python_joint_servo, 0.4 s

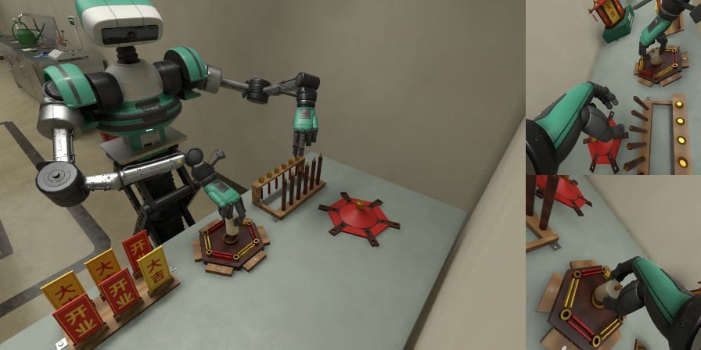R joints 59 29 -77 104 23 -75 60, 503 -13 98, 11 -7 -99, 97 23 9, 31, tips 15 23 124, 24 68 125, 7 68 125, -10 43 56, -22 41 51. L joints 56 53 -35 88 87 -80 -32, 536 272 244, 0 -1 -100, -58 81 -1, 40, tips 15 -19 124, 24 -74 125, 6 -74 125, -10 -40 66, -22 -39 60. Torso joints 348. Base. Camera 1018 -415 689, -57 61 -55, 73 68 -1
right.servo_j([1.034, 0.512, -1.339, 1.815, 0.401, -1.303, 1.047])
right.gripper.move(0.031)
right.move_thumb(0.015, 0.023, 0.124)
right.move_index(0.024, 0.068, 0.125)
right.move_middle(0.007, 0.068, 0.125)
right.move_ring(-0.010, 0.043, 0.056)
right.move_little(-0.022, 0.041, 0.051)
left.servo_j([0.970, 0.931, -0.615, 1.533, 1.521, -1.399, -0.563])
left.gripper.move(0.040)
left.move_thumb(0.015, -0.019, 0.124)
left.move_index(0.024, -0.074, 0.125)
left.move_middle(0.006, -0.074, 0.125)
left.move_ring(-0.010, -0.040, 0.066)
left.move_little(-0.022, -0.039, 0.060)
torso.move(0.348)
base.move(0.000, 0.000, 0.000)

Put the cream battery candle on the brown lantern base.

right.servo_j([1.008, 0.543, -1.348, 1.814, 0.373, -1.265, 1.048])
right.gripper.move(0.016)
right.move_thumb(0.017, 0.042, 0.119)
right.move_index(0.023, 0.059, 0.123)
right.move_middle(0.006, 0.059, 0.122)
right.move_ring(-0.010, 0.042, 0.056)
right.move_little(-0.021, 0.041, 0.051)
left.servo_j([0.970, 0.932, -0.614, 1.532, 1.522, -1.398, -0.565])
left.move_thumb(0.015, -0.018, 0.124)
left.move_index(0.024, -0.074, 0.126)
left.move_little(-0.021, -0.039, 0.059)
